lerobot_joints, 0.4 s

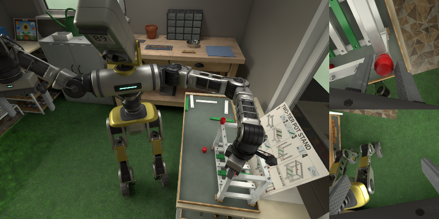R joints 20 128 16 117 -39 102 -148, 247 -319 474, 0 0 -100, 0 -100 0, 110. L joints 90 55 -84 83 89 -96 -115, 500 334 250, 0 0 -100, 59 -81 0, 35. Torso joints 441. Base. Camera 767 19 844, -74 16 -66, 22 97 -1
{"right_j1.pos": 20.1, "right_j2.pos": 127.6, "right_j3.pos": 16.1, "right_j4.pos": 117.3, "right_j5.pos": -39.3, "right_j6.pos": 102.4, "right_j7.pos": -148.3, "right_grip.pos": 100, "left_j1.pos": 90.3, "left_j2.pos": 54.5, "left_j3.pos": -83.9, "left_j4.pos": 83.0, "left_j5.pos": 89.5, "left_j6.pos": -96.3, "left_j7.pos": -115.3, "left_grip.pos": 31, "t1.pos": 440.7, "forward.pos": 0.0, "left.pos": 0.0, "turn_left.pos": 0.0}

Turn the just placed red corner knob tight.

{"right_j1.pos": 20.3, "right_j2.pos": 127.3, "right_j3.pos": 15.9, "right_j4.pos": 117.8, "right_j5.pos": -39.5, "right_j6.pos": 102.1, "right_j7.pos": -148.1, "right_grip.pos": 100, "left_j1.pos": 89.3, "left_j2.pos": 54.5, "left_j3.pos": -82.9, "left_j4.pos": 83.2, "left_j5.pos": 88.6, "left_j6.pos": -96.5, "left_j7.pos": -63.6, "left_grip.pos": 31, "t1.pos": 443.0, "forward.pos": 0.0, "left.pos": 0.0, "turn_left.pos": 0.0}
